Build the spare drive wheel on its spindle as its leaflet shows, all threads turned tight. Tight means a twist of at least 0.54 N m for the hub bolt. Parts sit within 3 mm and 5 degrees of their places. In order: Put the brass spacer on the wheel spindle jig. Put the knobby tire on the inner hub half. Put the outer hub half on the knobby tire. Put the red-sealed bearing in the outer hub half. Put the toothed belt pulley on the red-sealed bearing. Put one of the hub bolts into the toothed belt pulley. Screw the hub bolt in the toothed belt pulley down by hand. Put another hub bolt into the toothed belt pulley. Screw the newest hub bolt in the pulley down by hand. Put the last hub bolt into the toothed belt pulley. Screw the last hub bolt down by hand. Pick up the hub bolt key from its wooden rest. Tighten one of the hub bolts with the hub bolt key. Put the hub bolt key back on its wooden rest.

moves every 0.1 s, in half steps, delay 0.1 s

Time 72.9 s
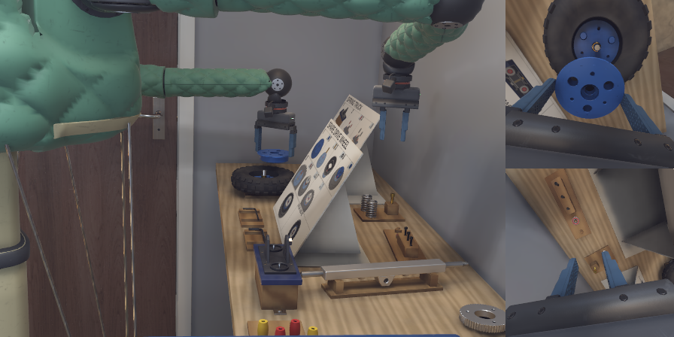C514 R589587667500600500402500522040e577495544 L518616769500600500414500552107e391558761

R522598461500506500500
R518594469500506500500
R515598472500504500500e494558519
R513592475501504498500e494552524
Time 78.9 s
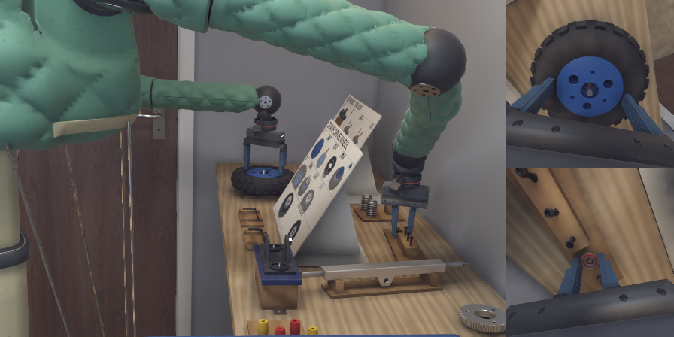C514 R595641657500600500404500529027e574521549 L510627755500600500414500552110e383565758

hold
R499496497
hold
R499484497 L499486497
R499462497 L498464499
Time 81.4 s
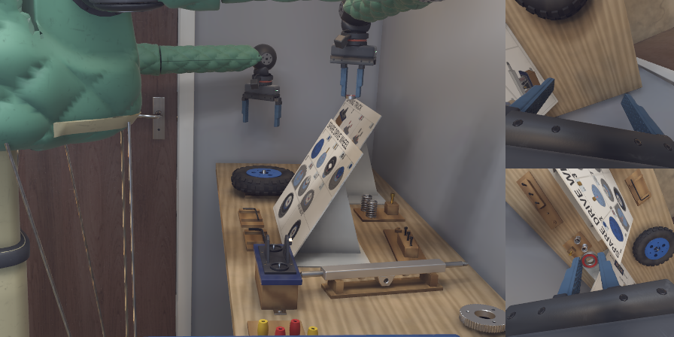C514 R559560699500600499406500533027e575482574 L508602813500600500415500552110e387545769

R432518573e476522597
R432528573500502500500
R436536570
R439542569503502499500
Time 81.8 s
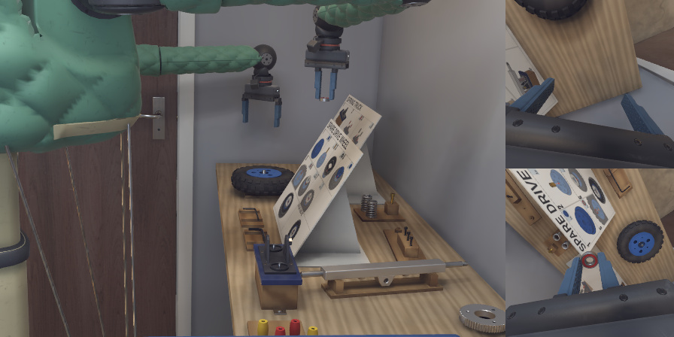C514 R544566716500600499406500534027e569486593 L508602813500600500414500552110e387545770

R440552565e462542590
R439558563e459544591 Le527500493
R443562560e455550585
R447570555500502500500e453564580
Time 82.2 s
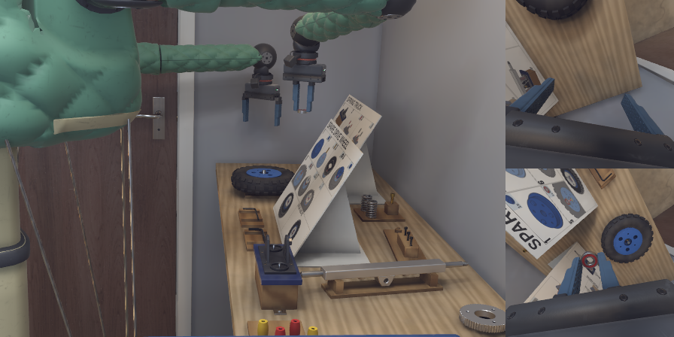C514 R531580730500600499406500535027e562494610 L507602812500600500415500552110e387544769

R451568555e450560578
R450574552e446562577
R452570553503502499500e443560573
R450574554e436564574
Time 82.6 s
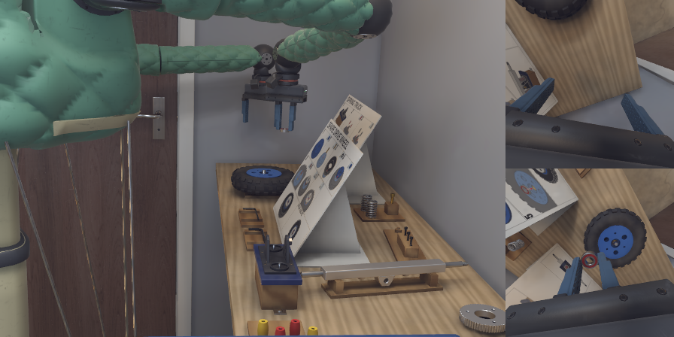C514 R520596743500600499407500536027e552505624 L508602813500600500414500552110e387545769

R451576550e432564573
R455574546e431564566
R467568534503502499500e439562554
R481558518e452550540
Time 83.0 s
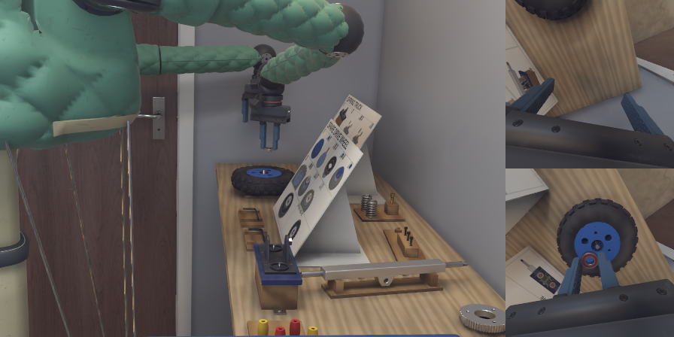C514 R511613754500600500407500537027e540516636 L507602813500600500415500552110e387545769

R493538506
R499514497500500500500
R500498496
hold
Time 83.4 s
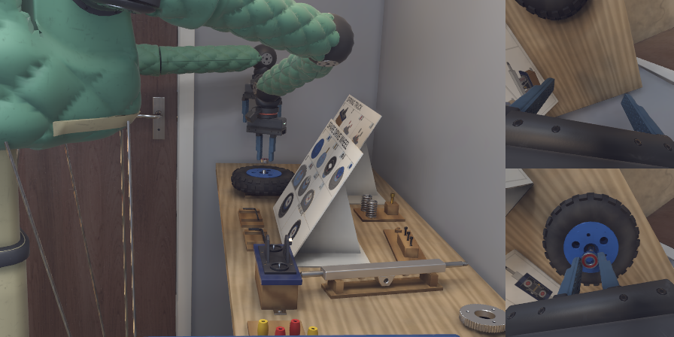C514 R510618754500600500407500537027e538519637 L508602812500600500415500552110e387545769

hold
hold
R498514499
R496528498
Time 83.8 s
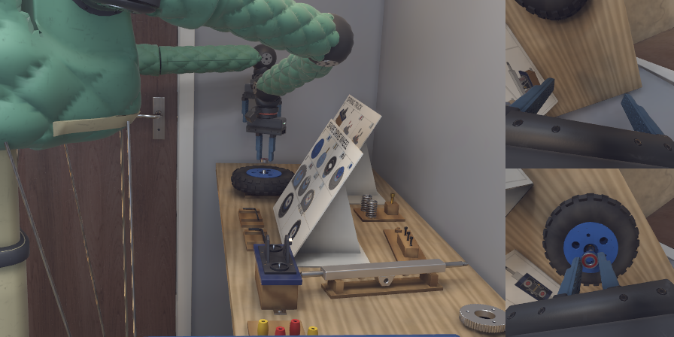C514 R510619755500600500407500537027e538520637 L507602812500600500414500552110e387545769

R496530498
R498522499
R499516497
R500512496
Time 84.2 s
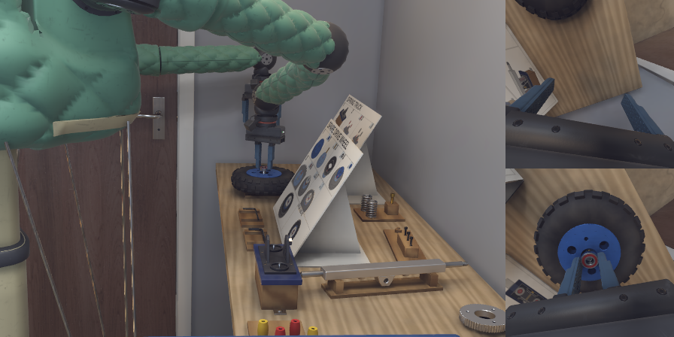C514 R510626755500600500407500537027e536524638 L508602812500600500415500552110e387545769

R500512496
R499510497
R499504497
hold
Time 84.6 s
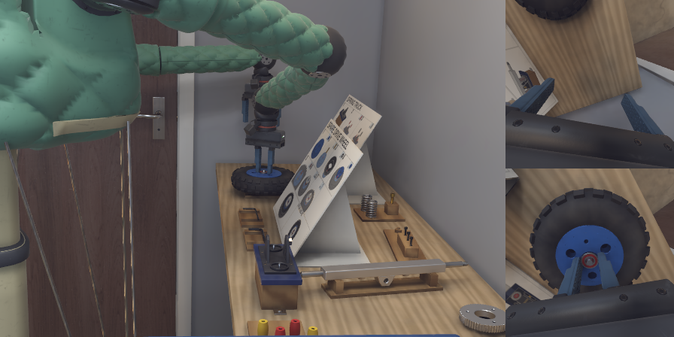C514 R510628755500600500407500537027e535525638 L507602812500600500414500552110e387545769

hold
R500500496500500500510
R500498496500500500507
hold
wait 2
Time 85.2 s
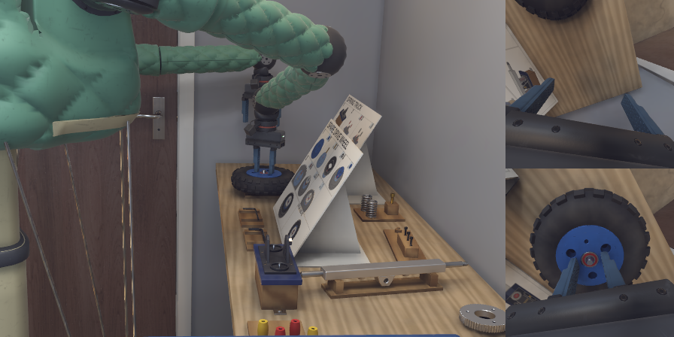C514 R510628755500600500407500537034e535526638 L507602812500600500414500552110e387545769

hold
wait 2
R497476497
R499448493500502500540e499482508
R507422484500502500540e514464498
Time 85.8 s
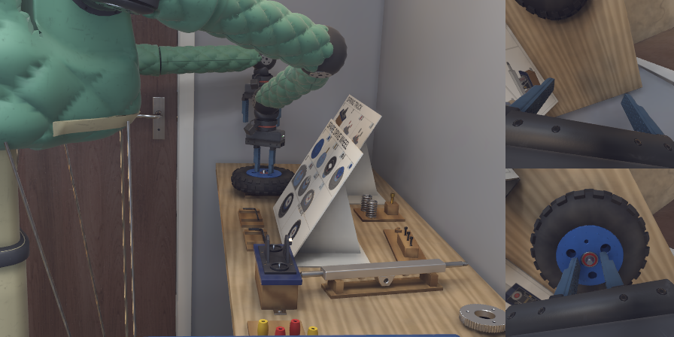C514 R509625755500600500407500537034e537522637 L508602812500600500414500552110e387545769

R512406473500504500540e526452490
R516402459500506500540e535452476
R519400452500506500540e537452471
R523404449500506500529e536458464
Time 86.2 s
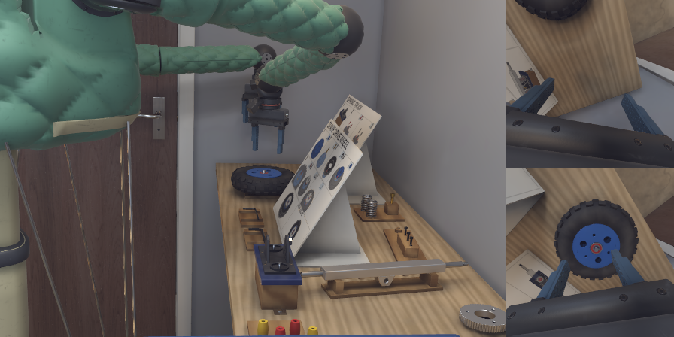C514 R513605748500600500409500540085e547509629 L508602812500600500415500552110e387545769

R523406449499508502500e533458465
R523406449499508502500
R524406447497508501500
R529408441498508499500
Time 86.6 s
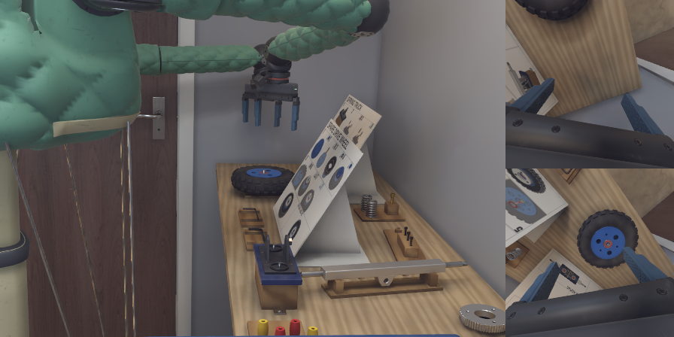C514 R518585738500600500411500545104e557497618 L508602812500600500414500552110e387545769

R529416434500508500500e531462450
R533422425499508502500e532458444
R536430420499508502500
R538442416500508500500
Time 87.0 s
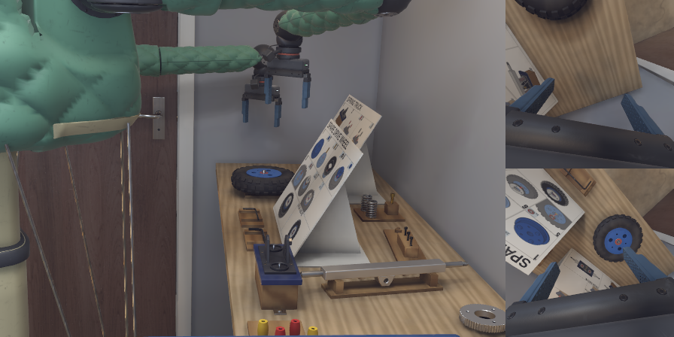C514 R525568724500600500414500551104e566486602 L508601812500600500415500552110e387545769

R541454409498510499500
R544464406497510501500e527484420
R544472406499508502500e525488419
R545482404500506500500e522500416
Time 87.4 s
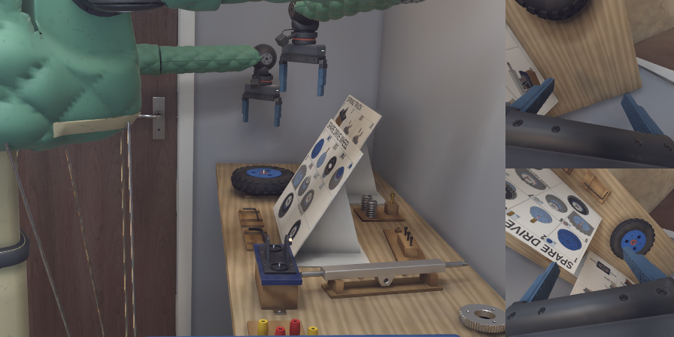C514 R534559704500600500417500556104e573481582 L508602812500600500414500552110e387545769

R548490399500508500500e519502414
R546500398497508501500e515506413
R546494402500508500500e511504411
R546498402500508500500e508506409
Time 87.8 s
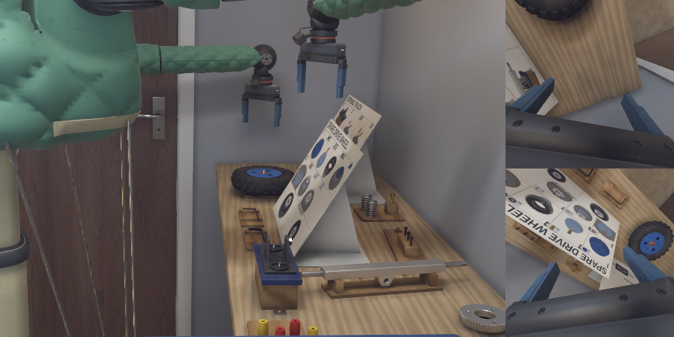C514 R545558683500600500421500561104e577480558 L508601812500600500414500552110e387545769

R543496403500506500500e503504414
R544496401498506499500
R543498403498508499500
R545504400499508502500
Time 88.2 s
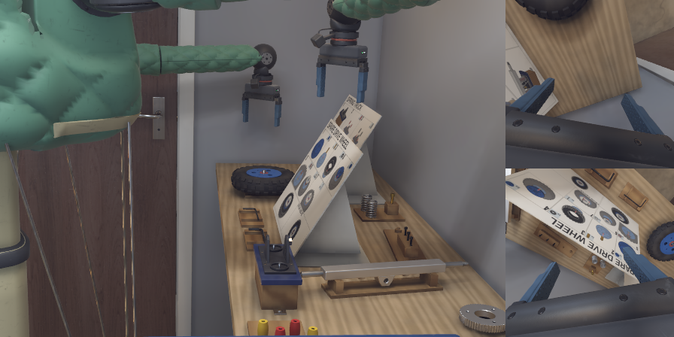C514 R555558662500600500424500565104e577480536 L507601812500600500414500552110e387545769

R547506400499508502500e489510412
R546510402500508500500e486504419
R543516403500508500500
R542520405500508500500
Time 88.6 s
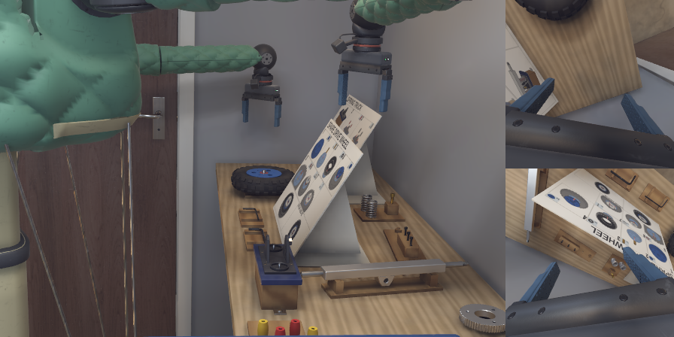C514 R565560641500600500428500570104e573482513 L508601812500600500415500552110e387545769

R545528404498508499500
R542532407498506499500e478518436
R541536409500506500500e476518437
R540540411500508500500e475518438
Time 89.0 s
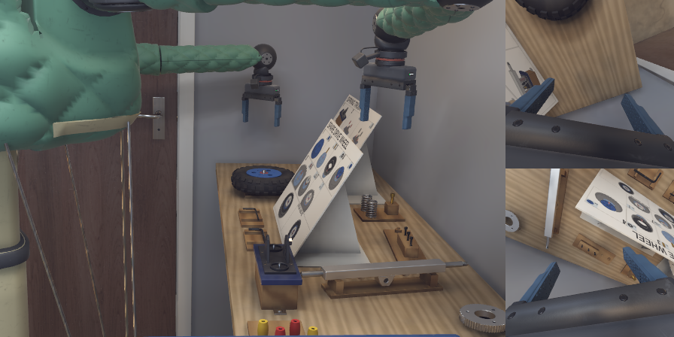C514 R575567621500600500432500573104e567485494 L508601812500600500415500552110e387545769

R539546412500508500500e476524446
R539550417500508500500e477518453
R537554418500508500500e479518460
R538552420499508497500e479522464
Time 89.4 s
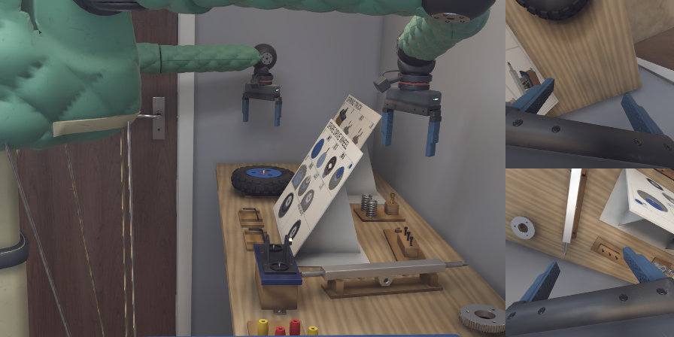C514 R585578602499600500437499577104e560489480 L508601812500600500414500552110e387545769

R537554418498508499500e480522467
R537556418500506500500e481514469
R537556418501506498500e482512472
R537554418501508498500
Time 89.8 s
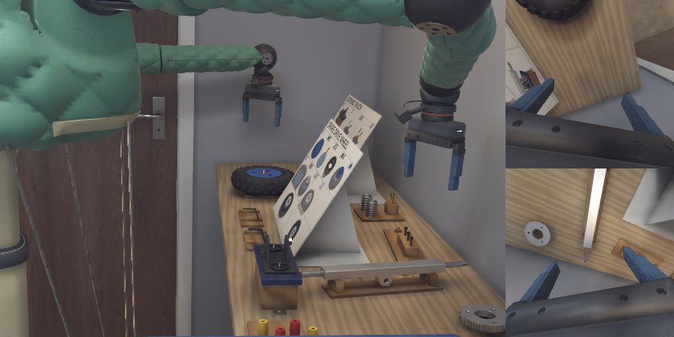C514 R593591584499600500441500581104e553492469 L508602812500600500415500552110e387545769

R536554420500508500500
R536554420498508499500
R536554420498508499500
R537554418500508500500
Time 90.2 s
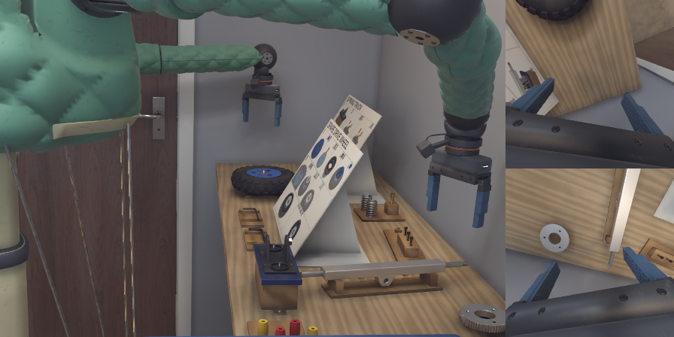C514 R602603567500600500446500584104e548496462 L508601812500600500414500552110e387545769

R534554423501506498500e495510496
R530560428501508498500e504510506
R526564442500508500500e512514516
R516560463498506499500e518518523
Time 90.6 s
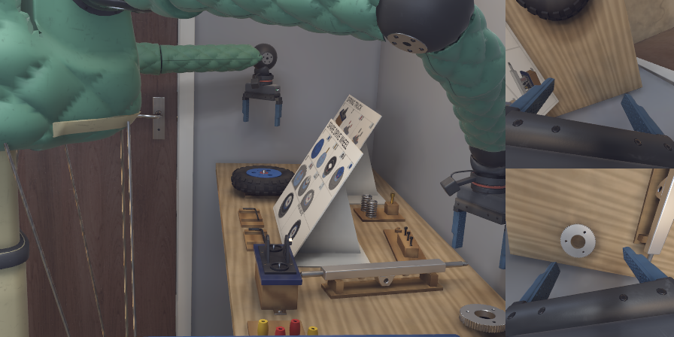C514 R610617550499600500451499587104e546498460 L508601812500600500414500552110e387545769

R505546485499504497500
R500526496
hold
hold
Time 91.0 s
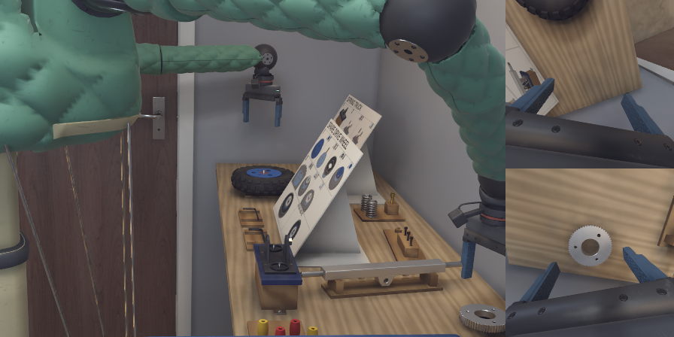C514 R612627547500600500453500588104e548500462 L508601812500600500415500552110e387545769

R496494498
hold
hold
R498496504
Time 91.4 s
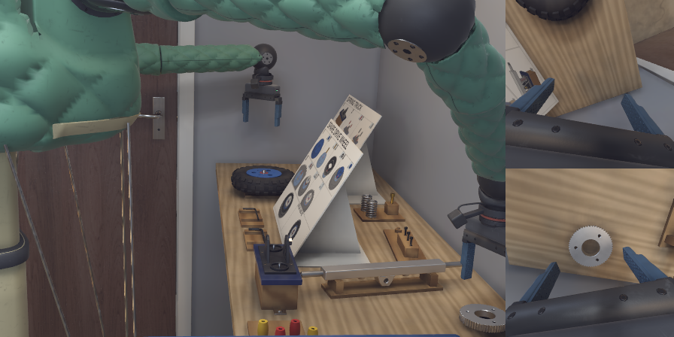C514 R612626546500600500453500588104e547500462 L508601812500600500414500552110e387545769

hold
hold
hold
R496512500
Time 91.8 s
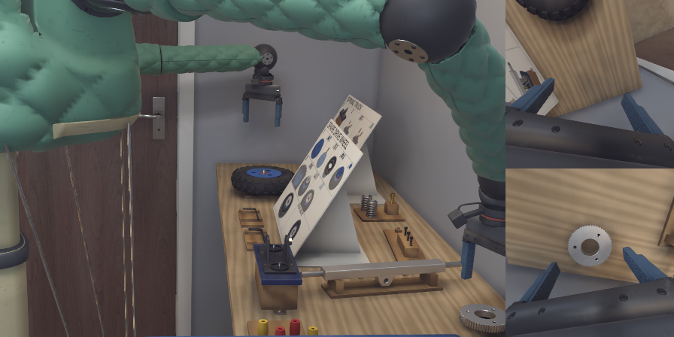C514 R612626547500600500453500588104e548500462 L508601812500600500414500552110e387545769

R496530500
R497540501
R497542501
R496534500
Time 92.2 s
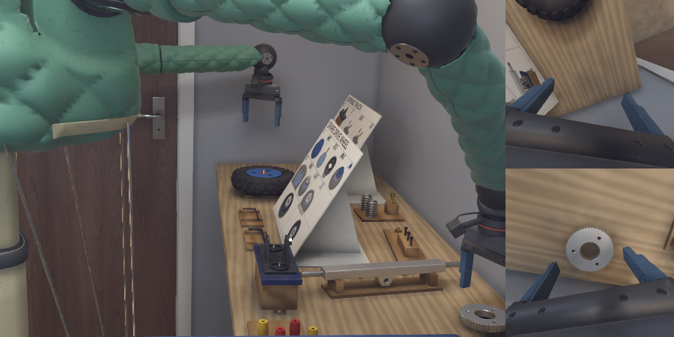C514 R612634547500600500453500588104e550503466 L508601812500600500414500552110e387545769

R496526500
R497520501
R496518500
hold
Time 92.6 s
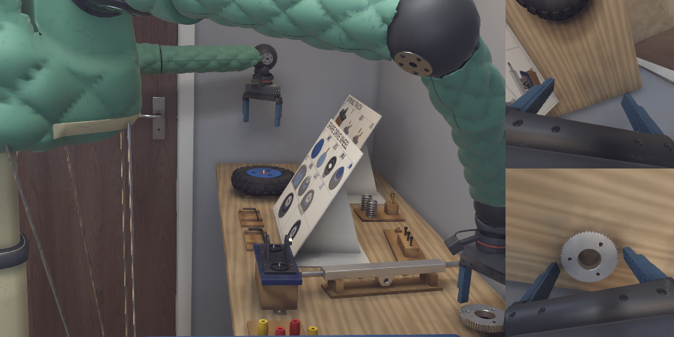C514 R612640547500600500453500588104e551505468 L508601812500600500414500552110e387545769

R498500499
hold
R497496501500500500460
R497496501500500500460
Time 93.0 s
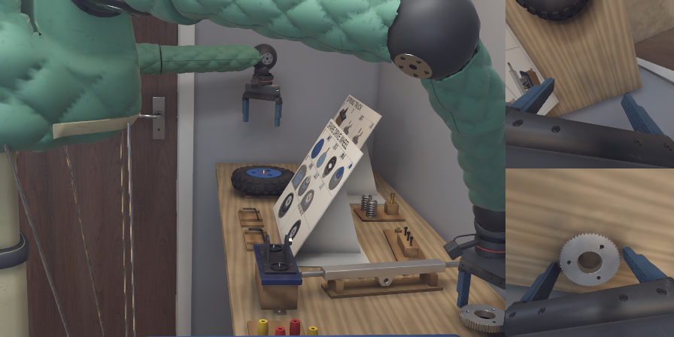C514 R612641547500600500453500588104e551505468 L508601812500600500414500552110e387545769

R497496501500500500460
R497496501500500500460
R497496501500500500490
R497496501500500500490
R497496501500500500490
hold
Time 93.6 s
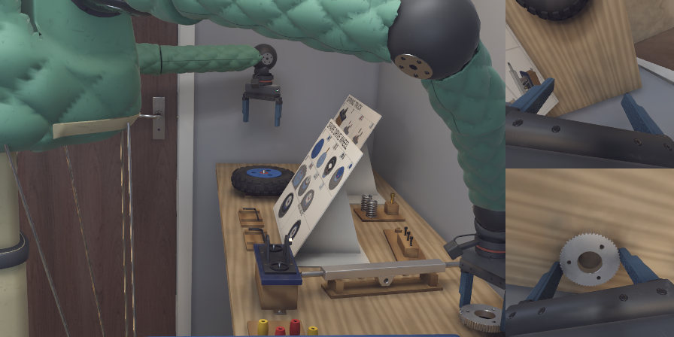C514 R612641547500600500453500588091e551505468 L508601812500600500414500552110e387545769

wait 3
R496472498e506492507
R496444500e498484495
R497418501e491476485
R496398505e490472483
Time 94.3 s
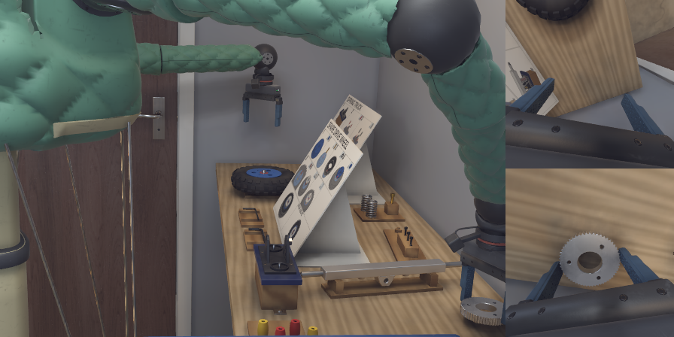C514 R612634547500600500453500588091e549501464 L508601812500600500415500552110e387545769

R489392519500502500500
R481400538500504500500
R473414560500506500500
R465432578499506502500
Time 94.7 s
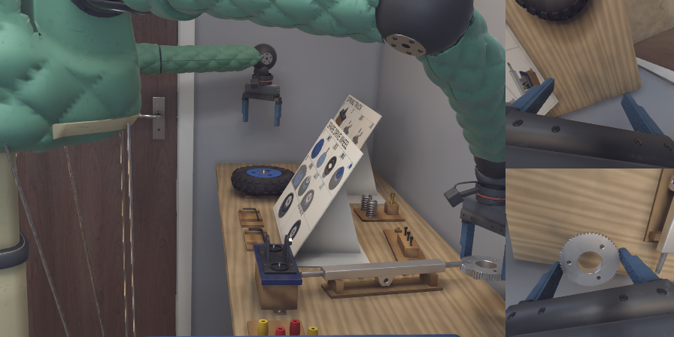C514 R609612552500600500455500589091e546496460 L507601812500600500414500552110e387545769

R463438588499506502500
R462442586500508500500e535490544
R462440586500508500500e536488547
R460440585500508500500e538492552
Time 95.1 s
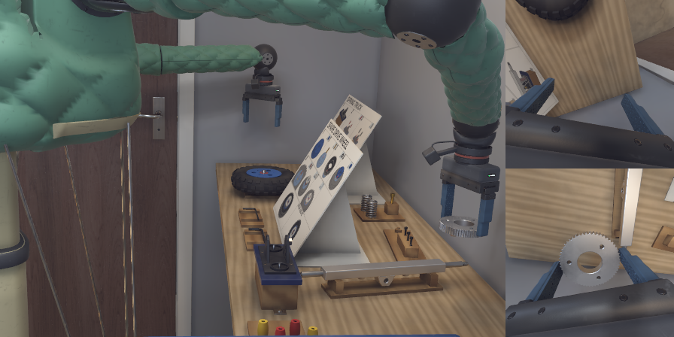C514 R602600571500600500460500592091e551494466 L508601812500600500415500552110e387545769

R457442586500508500500e540494557
R462442586500508500500e541492560
R463440588500508500500e543488565
R462442586500506500500e540488566
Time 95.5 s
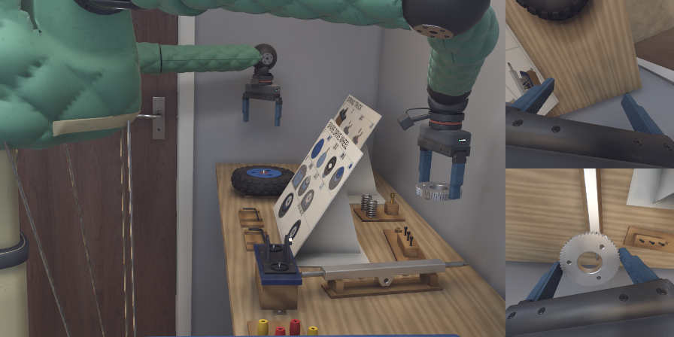C514 R593588590500600499466500594091e558492476 L508601812500600500414500552110e387545769

R461440588502506501500e541486571
R458442589502508501500
R460450585500508500500
R459450591500508500500
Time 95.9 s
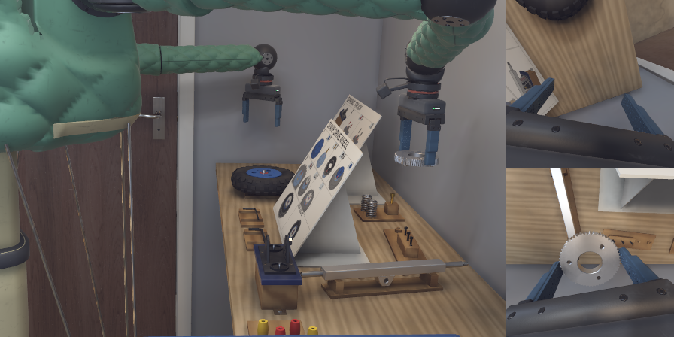C514 R585576609500600500471500596091e565488489 L508602812500600500414500552110e387545769

R458456593500508500500e540488597
R459460591500508500500e536486600
R457464597500508500500e535488603
R458472595500508500500e531494608
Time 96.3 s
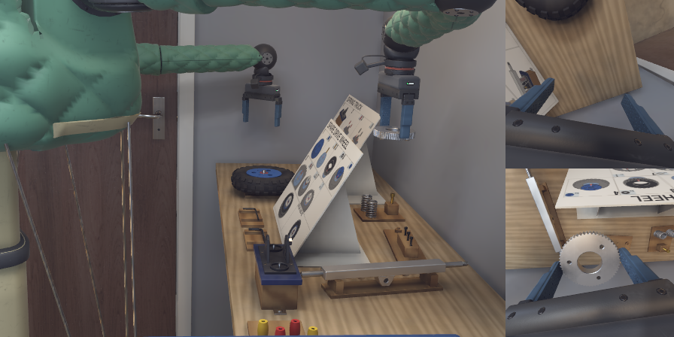C514 R576567630500600500477500597091e572485508 L508602812500600500414500552110e387545769

R458476595500508500500e527494611
R458482593502508501500e522498608
R458484595503508499500e517498613
R458490595501508498500e514504611
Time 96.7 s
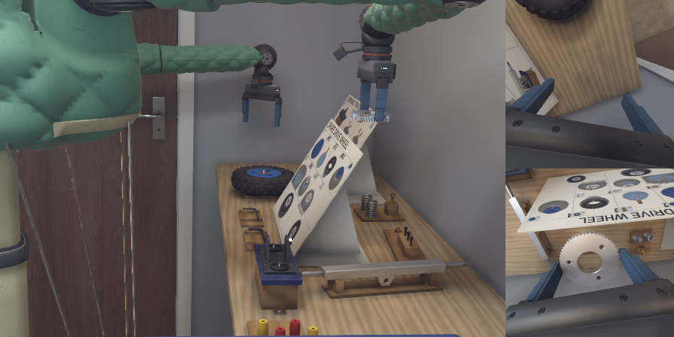C514 R567563652500600500484500599091e576483530 L508602812500600500414500552110e387545769

R457492597500506500500e509510616
R457496597502506501500e504512618
R458498595502508501500e499512616
R458496595501508498500e493508618
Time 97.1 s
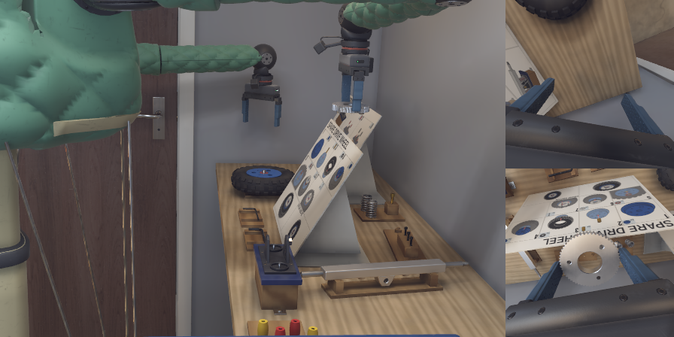C514 R557563674500600499489500599091e577483553 L508602813500600500415500552110e387544769

R457496597501508498500e488510620
R457496597502508501500e484512613
R458504593502508501500e481518612
R458512593503508499500e475524614 Le527500494
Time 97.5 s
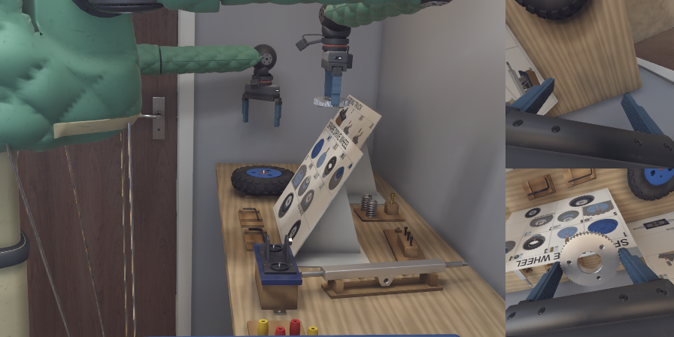C514 R548563696499600499495501600091e574484576 L507602813500600500414500552110e387544769

R459520591501508498500e469528613
R458534589500508500500e465538612
R462538586502508501500e462540605
R465550579503508499500e459548598 Le527502494
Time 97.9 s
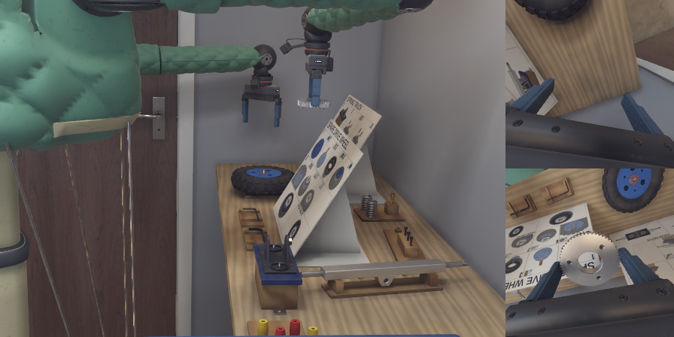C514 R539569717499600499502501600091e567489598 L508602813500600500414500552110e387546769

R467560575501508498500e454554598
R470566568501510498500e452556588
R470580561503510499500e450566583
R475578557503508499500e448562577
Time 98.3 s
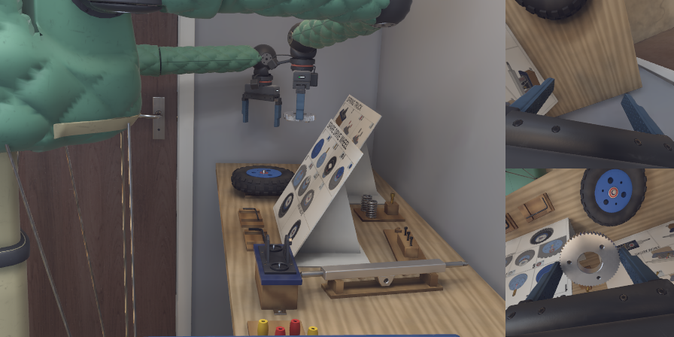C514 R531584734500600499509501600091e559499615 L508602812500600500415500552110e387545769

R475590550500506500500e443572573
R481586548503506499500e442572571
R481586546503508499500e437572566
R479584543501508498500e433572562
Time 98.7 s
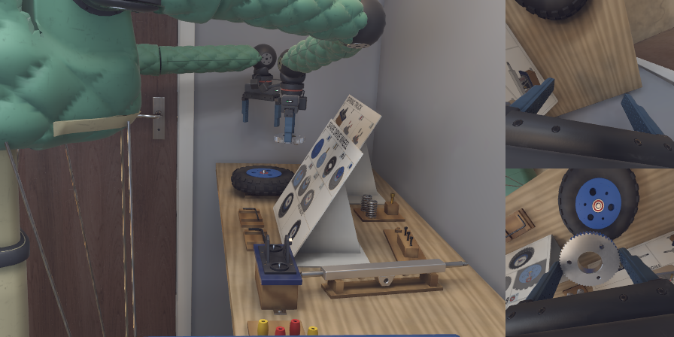C514 R526604747499600500514500599091e548512628 L507602812500600500414500552110e387545769

R485566528501506498500e442560551
R492548514e456548535
R498524504502502501500e469530526
hold
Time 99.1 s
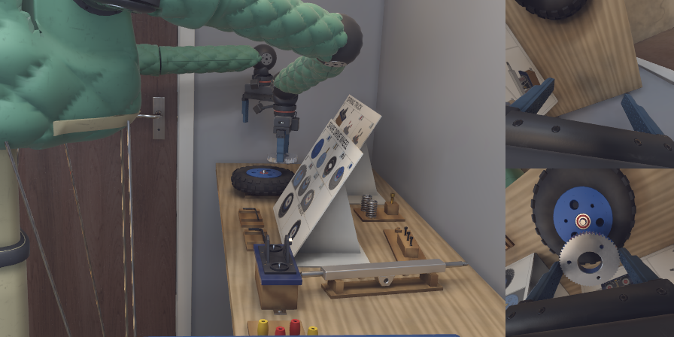C514 R523618753500600500518500598091e541520633 L507602813500600500415500552110e387545769

hold
hold
hold
hold
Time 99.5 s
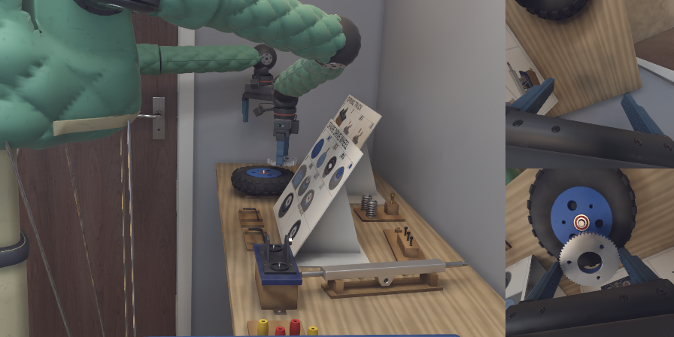C514 R523618753499600500518500598091e541519633 L508602812500600500414500552110e387545769

R500496496
R501496494
hold
hold
